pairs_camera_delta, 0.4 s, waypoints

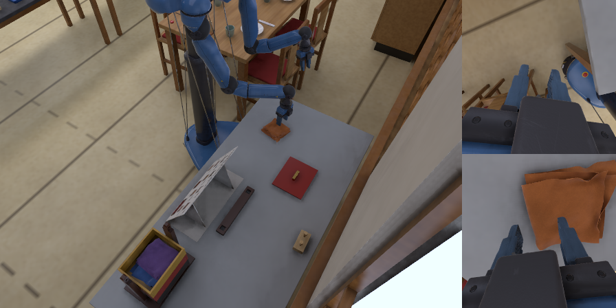R 301 -197 1953, -3 60 80, -70 56 -44, 53. L 457 -534 2036, 18 66 73, -89 43 -17, 30. Base. Camera 1531, 0 -58 -82

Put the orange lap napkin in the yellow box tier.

R: position x=+1 y=+21 z=+30 rotation rx=-0.4 ry=-0.3 rz=+0.2 | base forward=+0 left=+0 turn_left=+0.0
